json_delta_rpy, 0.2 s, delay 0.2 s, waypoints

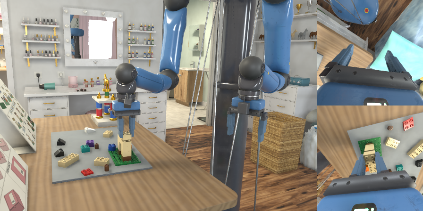R 445 -152 119, 0 0 -100, 87 -48 0, 30. L 250 219 155, 0 0 -100, 0 100 0, 94. Base. Camera 1091 535 424, -75 -62 -20, -64 77 3

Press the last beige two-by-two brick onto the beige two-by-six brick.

{"right": {"position": {"x": 0.0, "y": 0.0, "z": -6.0}, "rotation": {"roll": -0.2, "pitch": -0.1, "yaw": -0.4}, "grip": 0.00}, "left": {"position": {"x": 0.5, "y": -0.4, "z": 0.2}}, "base": {"forward": 0.0, "left": -0.5, "turn_left": 0.0}}
